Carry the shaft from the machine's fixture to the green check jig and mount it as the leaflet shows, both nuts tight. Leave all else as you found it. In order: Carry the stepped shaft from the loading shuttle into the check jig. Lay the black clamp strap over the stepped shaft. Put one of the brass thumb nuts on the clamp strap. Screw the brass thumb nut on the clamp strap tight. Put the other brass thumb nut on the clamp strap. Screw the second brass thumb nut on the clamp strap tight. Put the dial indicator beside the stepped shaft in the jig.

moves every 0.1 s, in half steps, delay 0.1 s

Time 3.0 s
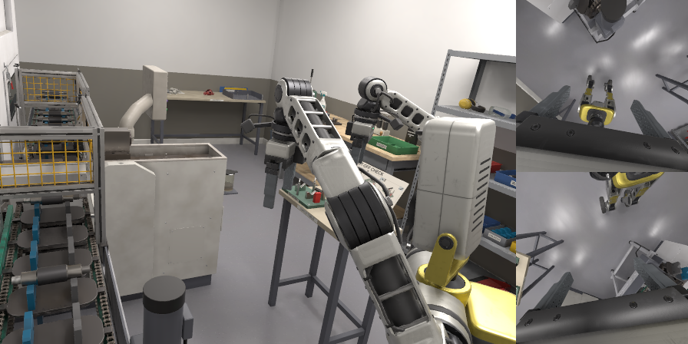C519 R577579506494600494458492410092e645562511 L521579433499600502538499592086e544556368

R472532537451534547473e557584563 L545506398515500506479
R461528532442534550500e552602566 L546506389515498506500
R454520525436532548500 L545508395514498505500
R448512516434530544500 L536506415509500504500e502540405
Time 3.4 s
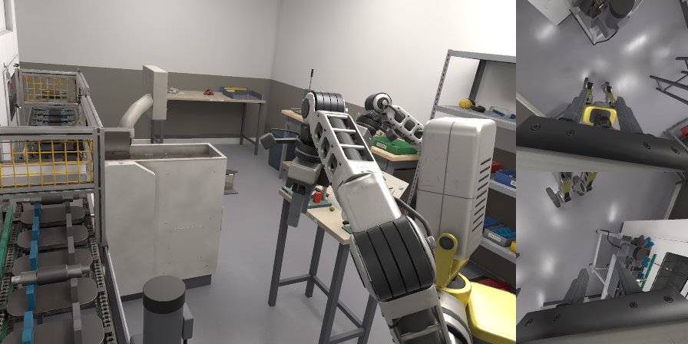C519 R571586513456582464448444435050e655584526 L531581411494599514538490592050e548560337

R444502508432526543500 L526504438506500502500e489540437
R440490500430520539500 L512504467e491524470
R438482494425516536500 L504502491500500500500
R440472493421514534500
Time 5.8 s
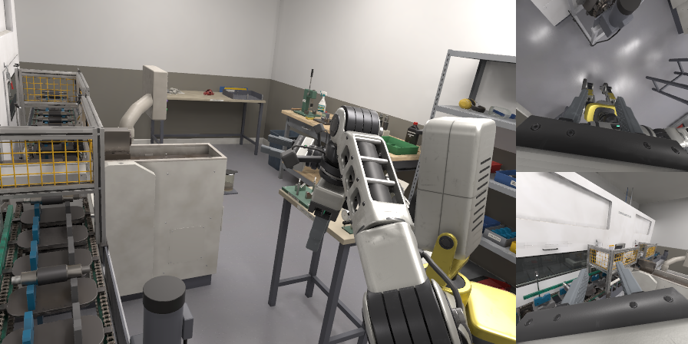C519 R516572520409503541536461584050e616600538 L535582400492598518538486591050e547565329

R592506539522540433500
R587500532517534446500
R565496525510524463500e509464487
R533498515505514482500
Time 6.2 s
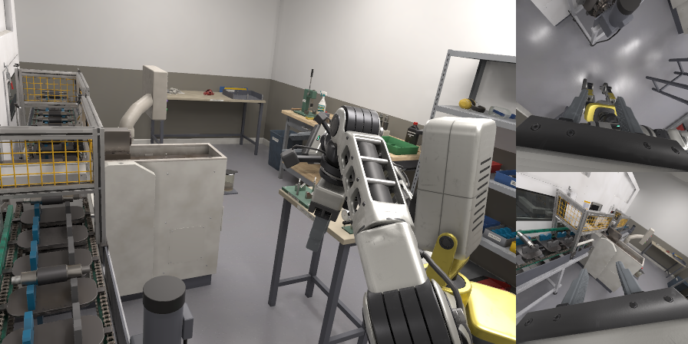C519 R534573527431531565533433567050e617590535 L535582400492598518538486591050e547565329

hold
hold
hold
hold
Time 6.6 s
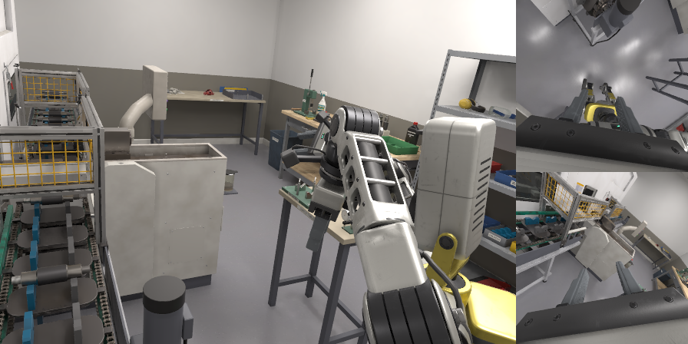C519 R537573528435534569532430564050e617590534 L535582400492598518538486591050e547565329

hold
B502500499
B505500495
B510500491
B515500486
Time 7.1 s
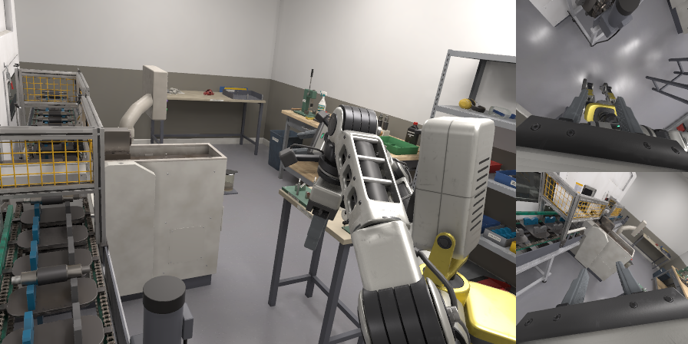C519 R537572530436534569533431564050e617590535 L533582402492598518539486591050e543565330

L497500501 B520500482
B525499478
R500500500 L499500502 B529499474
B534499469
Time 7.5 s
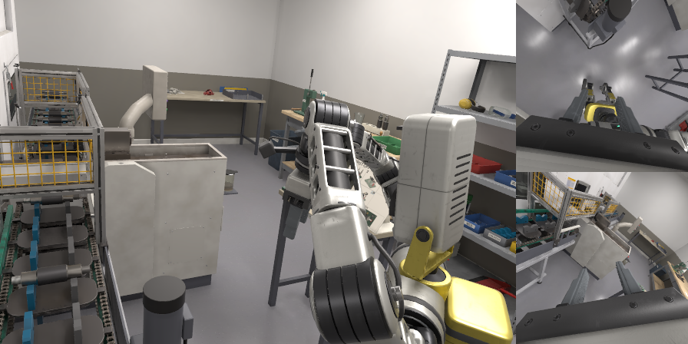C519 R535572539441534573537430562050e616590539 L523582412494598519545486588050e529565340

B538499465
R499500502 B542499462
B545498459
B549498455
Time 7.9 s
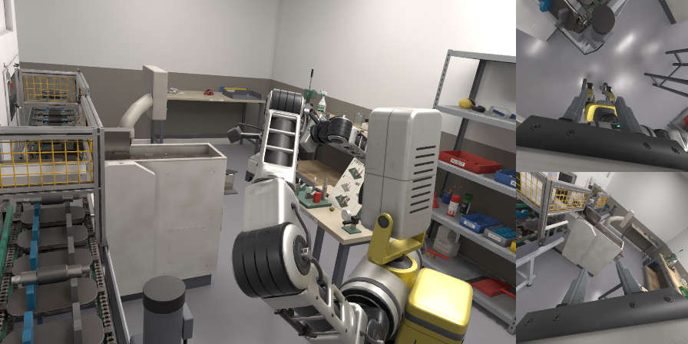C519 R534572556450534580544430557050e614590546 L508582430496598519555486582050e505565358

R501502503 B553498451
B556497449
B559497446
L501500503 B562497444
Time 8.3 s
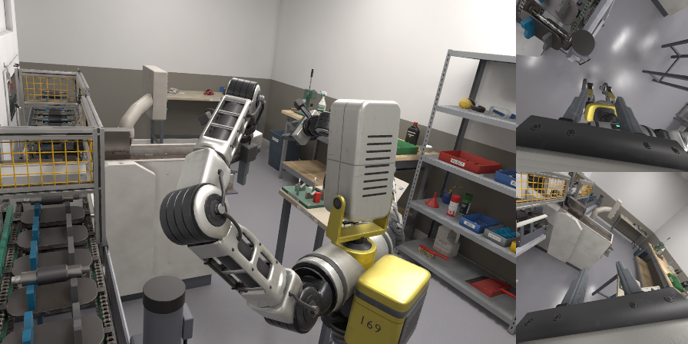C519 R536572578463534587552430549050e614590556 L490582458499598520567486573050e476565388

B565497441
B567496439
B569496437
R503500502 B570496436
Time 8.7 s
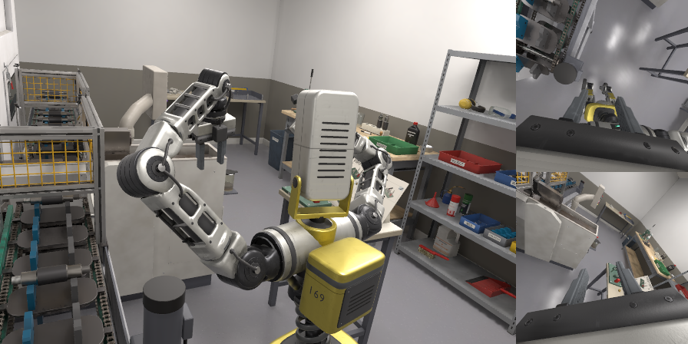C519 R543572604480534592561430539050e615590568 L475582495503598519580486559050e448565429

B571495435
B572495434
B573496433
B574496433
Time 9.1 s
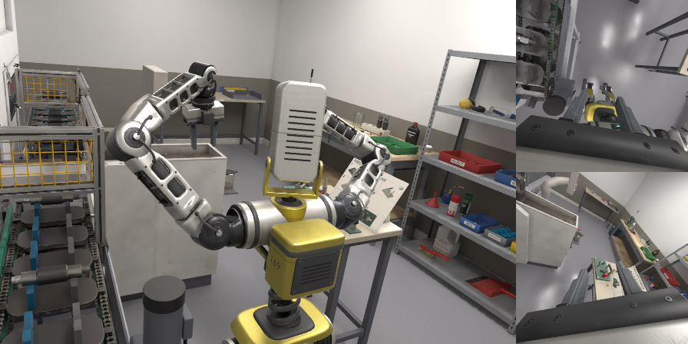C519 R556572631499534594567431526050e619590581 L467582538507598518590486541050e427565478

B574495433
B573495433
B573496434
B572496435
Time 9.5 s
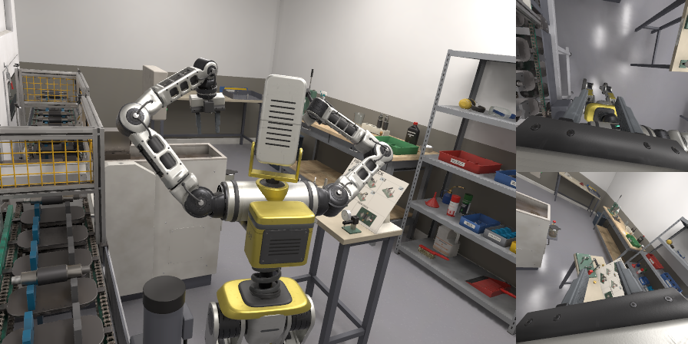C519 R574572654518534592571431511050e625590592 L468582581510598517597486522050e417565531

B571496435
B569496437
B567496439
B565496440
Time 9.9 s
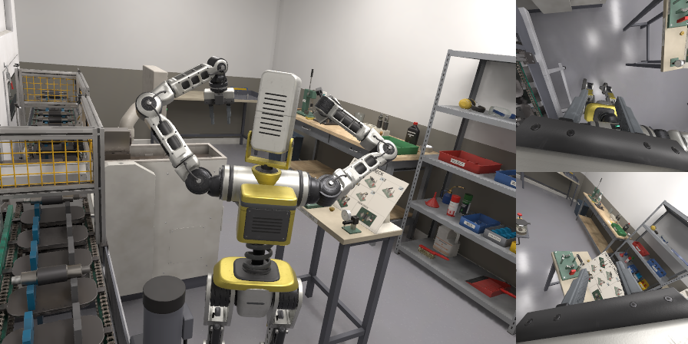C519 R595572673536534587572431497050e633590602 L477582622513598514599486503050e417565582

B563497442
B560497445
B557497448
B554498451
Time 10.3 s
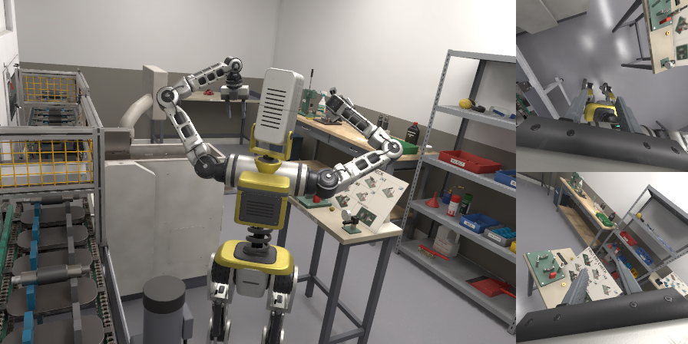C519 R616572685550534580570430485050e642590608 L491582655516598512598486486050e425565626

B551498454
R498500499 B547498457
B543498461
B539499464
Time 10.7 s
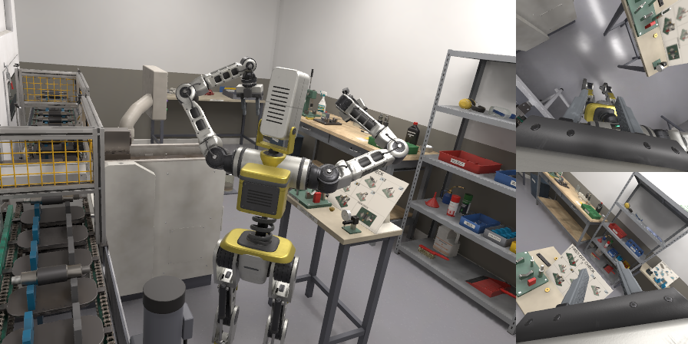C519 R634573692560534572568431476050e649590613 L506582679517598510595486473050e437565659

B535499468
B531499472
R500500500 B526500476
R500500500 B521500480
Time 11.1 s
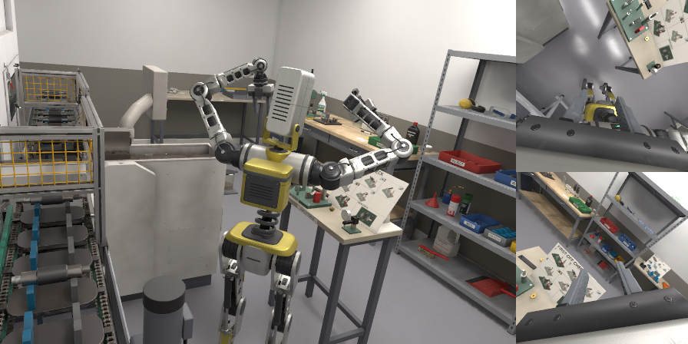C519 R646573696567534567565431470050e654590615 L518582694518598508592486464050e447565680

B517500485
R497498501 L497500498 B512500490
B507500494
hold
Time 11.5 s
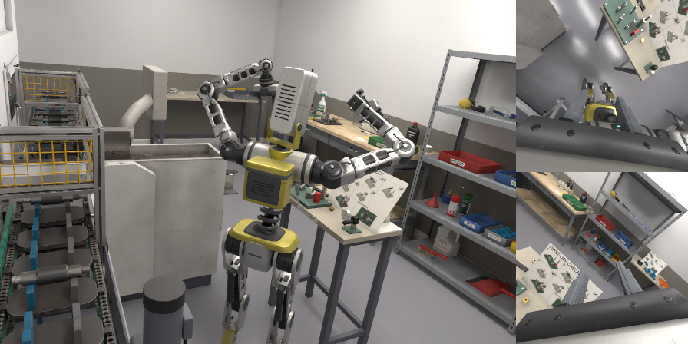C519 R651573697569534564564431468050e656590616 L522582699518598507591486461050e451565688

R498498496 B502500502
B504500507
B506500513
B509500518
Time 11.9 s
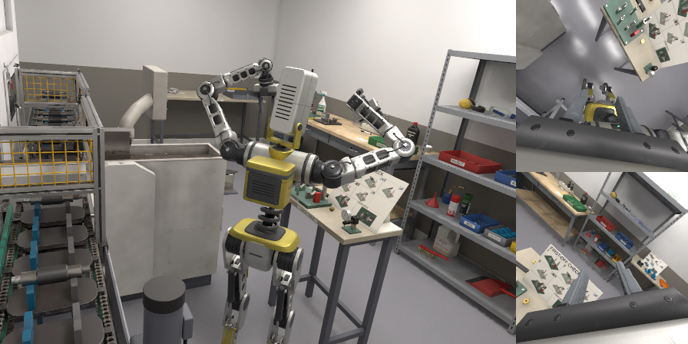C519 R650572700568534566565431469050e657589620 L521582700518598508592486463050e450565688

B512500522
B514500527
R501502503 B516501532
B519501537
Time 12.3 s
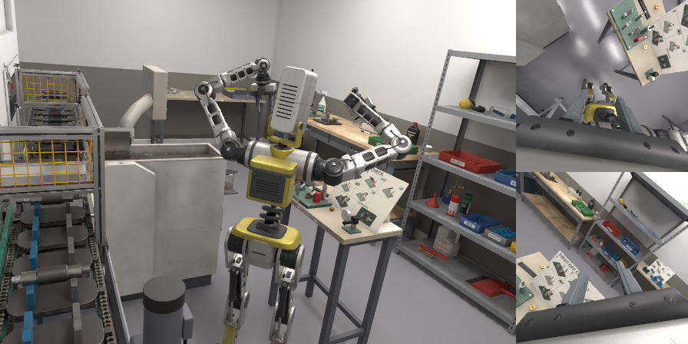C519 R645572715562534571567431474050e658589636 L517582705517598509595486471050e447565687

B521501541
R498500503 L499500502 B523501545
R499500502 B525501549
B527501554
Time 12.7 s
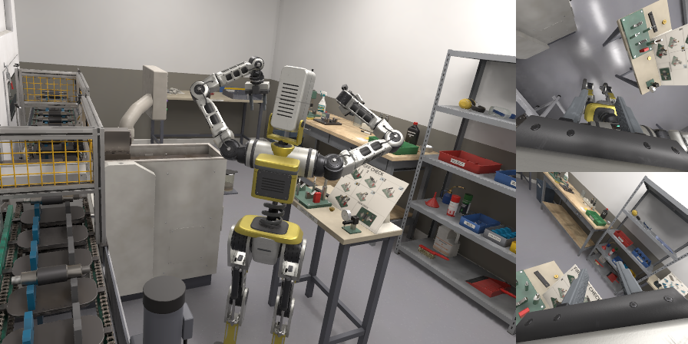C519 R633572739552534579570431484050e658589663 L508582711516598512598486484050e441565684

R499500502500498500500 B529501558
B531502561
B532502564
B534502568
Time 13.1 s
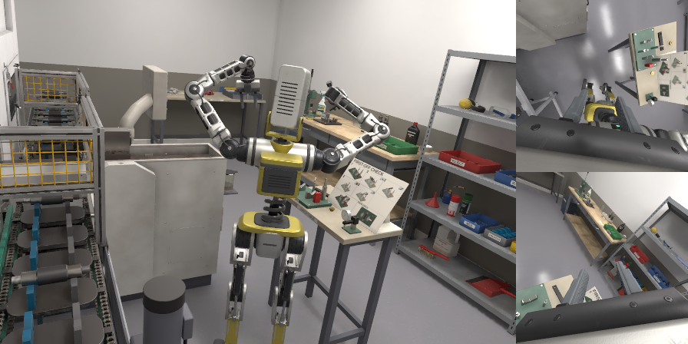C519 R613573769535534587572431498050e652590698 L495582718513598514599486502050e435565678

L498500499 B535502571
B537503573
L498500499500498500500 B538503575
B539503578
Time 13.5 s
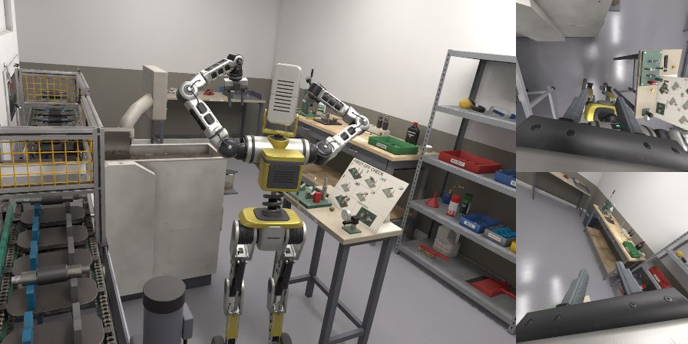C519 R582573799515534593571431514050e635590738 L478582722510598517596486525050e428565670

B540503580
L500500500 B541503581
B542503583
B542503584
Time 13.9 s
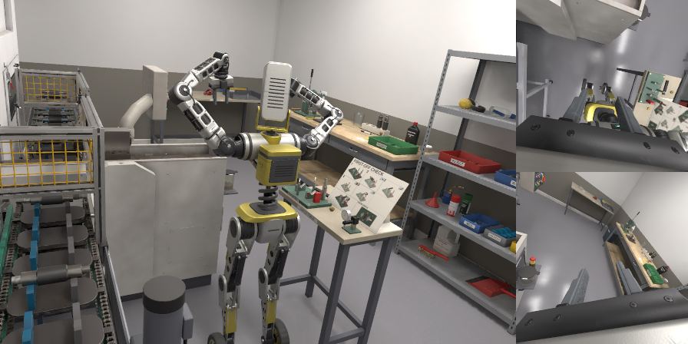C519 R540573823491534594565431531050e607590777 L459582723505598519586486548050e423565660

B542503584
B543503585
B543504585
B543504585
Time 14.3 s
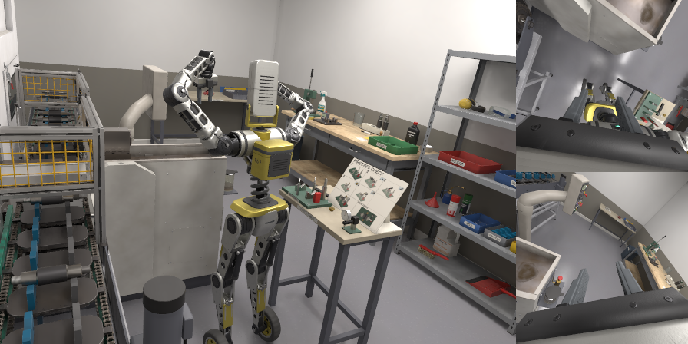C519 R492573836467534588555431547050e568590809 L439582719500598520571486569050e421565649

B542503585
B542503584
B542503583
B541503582
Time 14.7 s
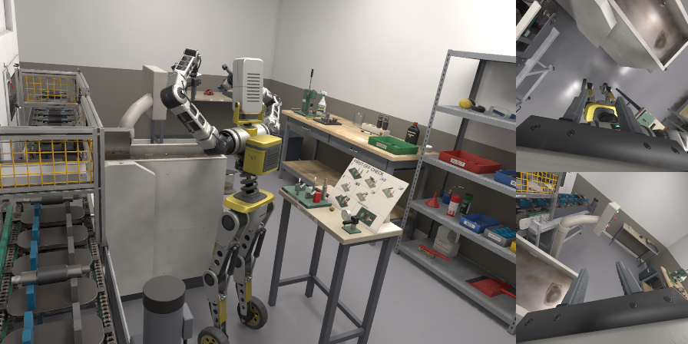C519 R442572836446534577541431559050e523590830 L422582709495598519551486585050e422565637

B540503580
B539503578
B538503576
B537502574
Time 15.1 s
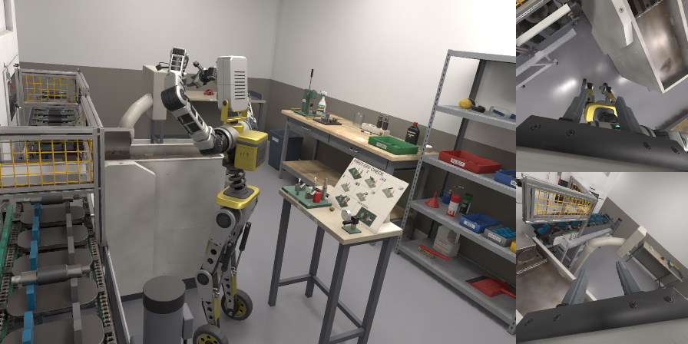C519 R397573825429534562525431567050e477590838 L408582696491598517529486595050e426565626

B536502571
B534502568
B533502565
B531502561
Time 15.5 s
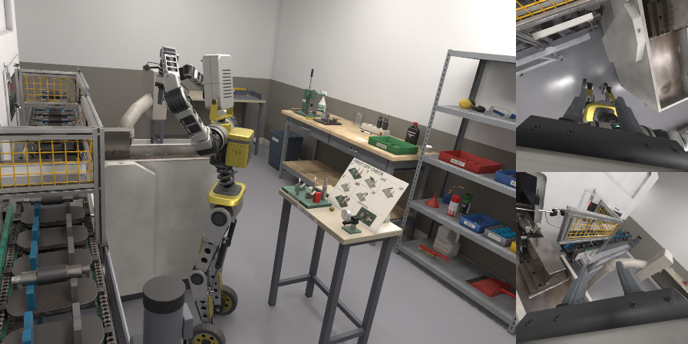C519 R361573806418534545511431571050e436590836 L398582683487598515508486599050e431565618

B529502558
B527501554
B525501550
R502500501 B523501546
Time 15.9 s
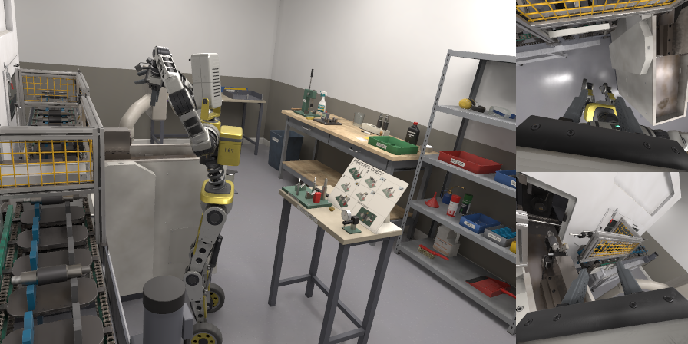C519 R335573786411534531498431572050e404590828 L393582671485598513491486599050e436565613

B521501542
L500500500 B519500538
B517500533
B514500528
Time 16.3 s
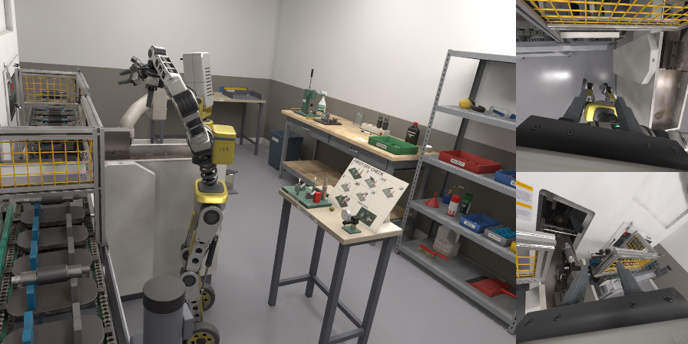C519 R320573769408534520490431571050e383590820 L391582662483598511480486597050e440565610

R502500501 B512501523
B509501518
R501498503 L500500500500502500500 B507500513
B504500509
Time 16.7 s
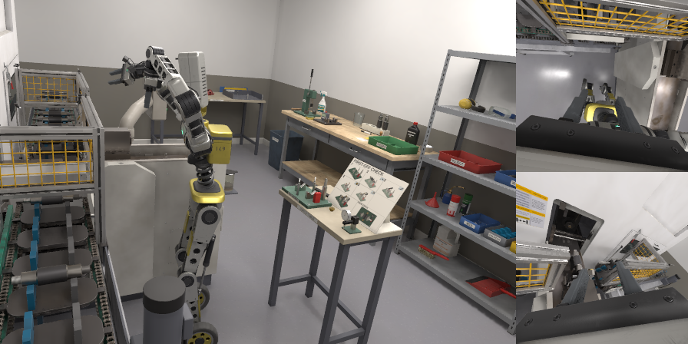C519 R313572761407534515486430570050e373590815 L390582657483598510475486596050e442565608

R501500503
R503500499500502500500 L502500501
R503500499
hold
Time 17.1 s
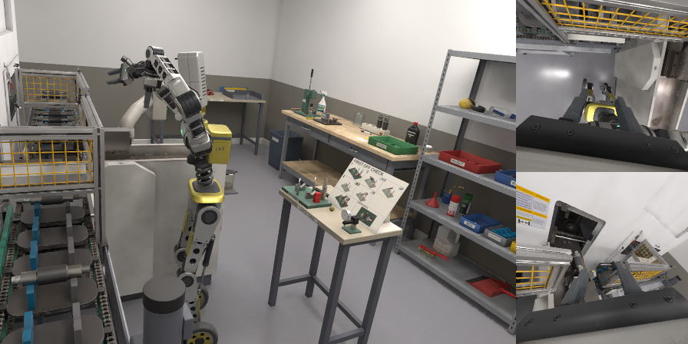C519 R313572760407534515486431571050e372589814 L390582657483598510474486596050e442565608

hold
hold
hold
B503500501
B514500505
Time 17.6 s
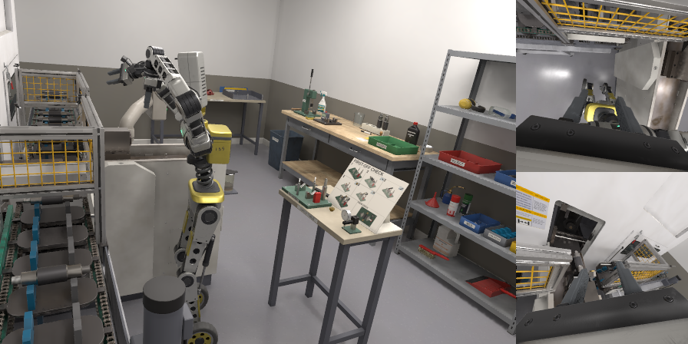C519 R312572760407534515486431571050e372590814 L390582657483598510474486596050e442565608

B530500510
B544501514
B551501516
B551501517
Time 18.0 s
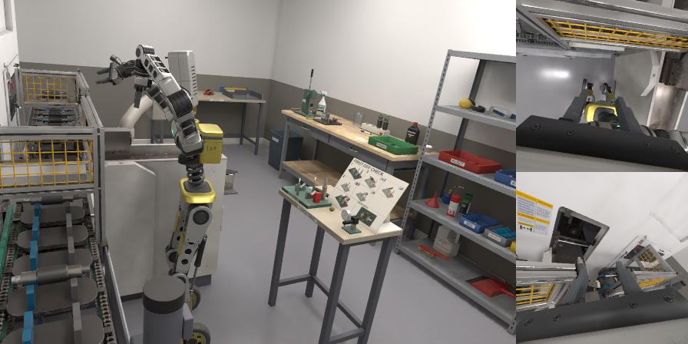C519 R294573750407534511483431570050e352590806 L375582650482598509471486595050e430565603

B545500515
B533500511
B517500506
hold
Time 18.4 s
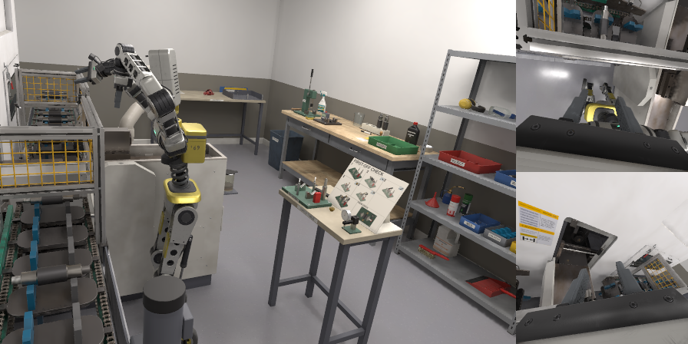C519 R277573740406534508480431569050e334590798 L362582643483598509467486593050e419565598

hold
B500500500
B503500501
B504500501
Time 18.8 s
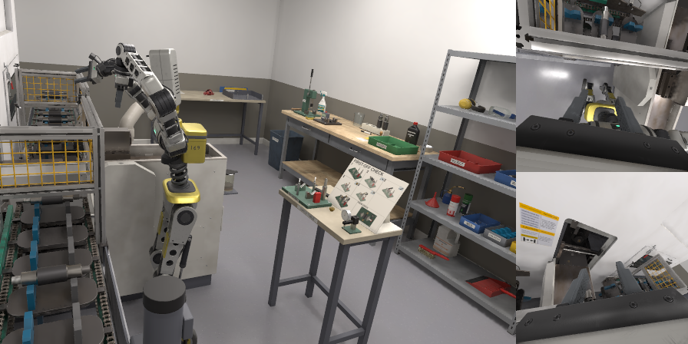C519 R278572740406534508481431569050e334589798 L363582644482598508467486593050e419565598

B505500502
B506500502
B507500502
B507500502
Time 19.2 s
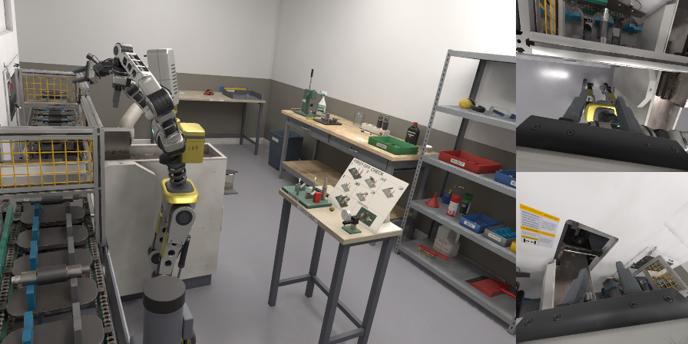C519 R276572738406534507480431569050e331590797 L361582642482598508467486593050e417565597

B508500503
B508500503
B509500503
B509500503
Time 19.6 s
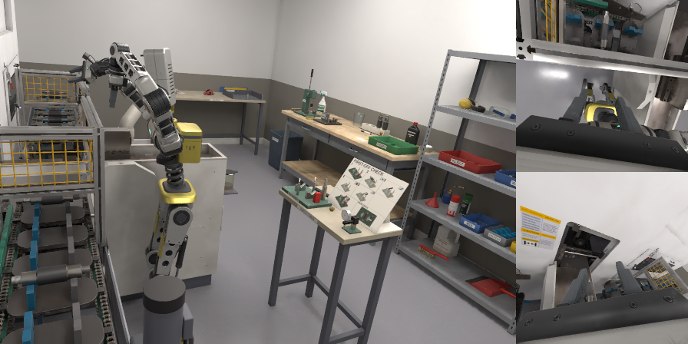C519 R272572736406534506480431569050e327590795 L358582641482598508466486593050e415565596

B510500503
B510500503
B510500503
B510500503
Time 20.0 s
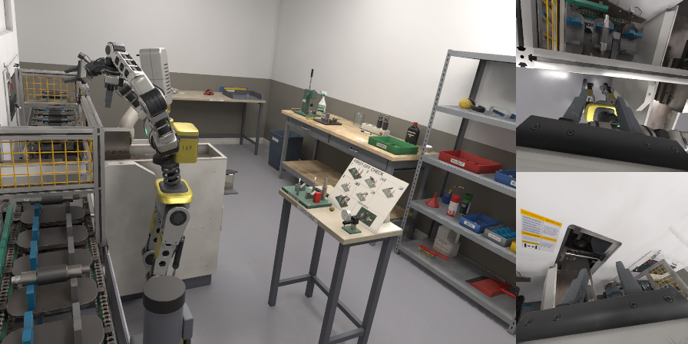C519 R268573733406534505479431569050e322590793 L355582639482598508465486593050e412565595

B511500504
B511500504
B511500504
B510500503
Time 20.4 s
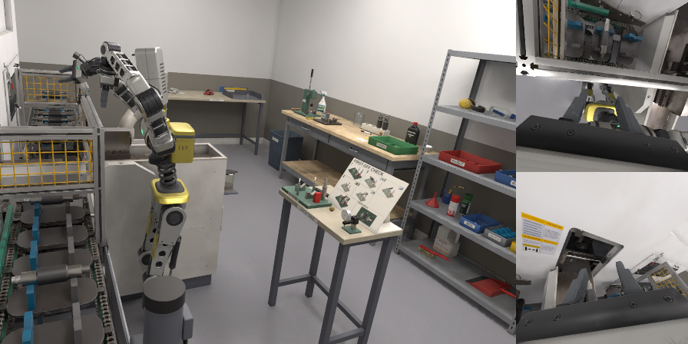C519 R263573730406534504478431569050e316590790 L351582636482598508464486592050e409565593

B510500503
B510500503
B510500503
B509500503
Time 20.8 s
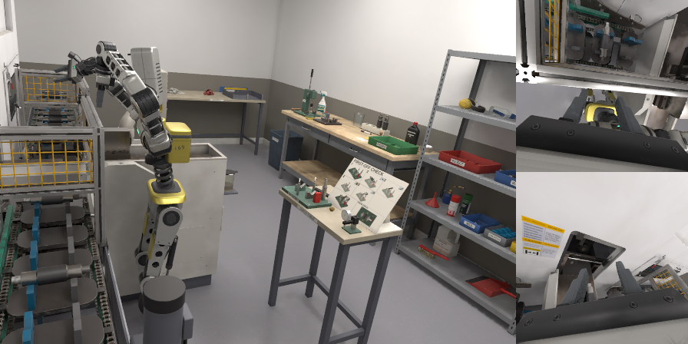C519 R258573727406534503478431568050e311590788 L348582634482598508463486592050e406565591

B508500503
B508500503
B507500503
B507500502
